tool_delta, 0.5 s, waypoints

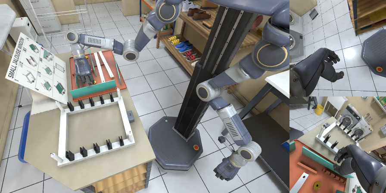R -299 585 605, 2 100 0, 37 0 -93, 8, tips 15 36 123, 23 58 124, 6 59 124, -10 40 65, -21 39 58. L 425 841 219, 32 91 28, 68 -42 60, 38, tips 15 -20 124, 21 -73 125, 4 -74 125, -12 -74 122, -28 -76 110. Base. Camera 1547, 1 77 64, 100 -1 0

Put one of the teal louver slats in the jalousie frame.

R501501535500500500507t500496502i500503502m500504502r499500501l501500501 L500500500500500500501t500500500i500500501m500500500r500500500l500500500 B500500500
